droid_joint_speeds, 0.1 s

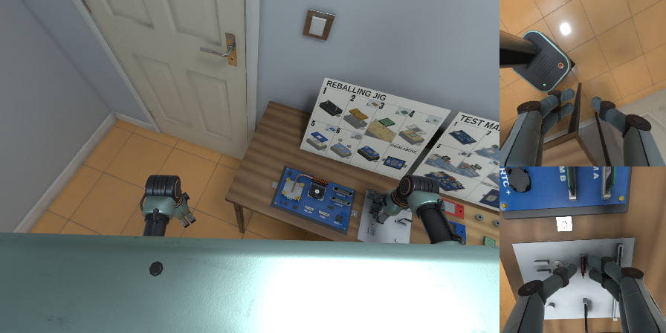R joints -7 30 75 32 -70 12, 348 -456 35, -1 0 -100, 94 -34 -1, 16, tips 0 -17 145, 12 16 147, -12 16 146. L joints -18 -3 104 -4 -88 -140, 307 230 82, -3 3 -100, 77 64 -1, 24, tips 0 21 145, 12 -20 147, -12 -20 146. Torso joints 932. Base. Camera 113 0 872, 44 1 -90, 3 -100 0

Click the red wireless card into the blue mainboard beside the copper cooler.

[0.00, 0.00, 0.00, 0.00, 0.00, 0.00, 0.95, 0.000, 0.010, 0.000, 0.000, -0.010, 0.000, 0.000, -0.010, 0.000, 0.00, 0.00, 0.00, 0.00, 0.00, 0.00, 0.81, 0.000, 0.000, 0.000, 0.000, 0.000, 0.000, 0.000, 0.000, 0.000, 0.000, 0.000, 0.000, 0.00]
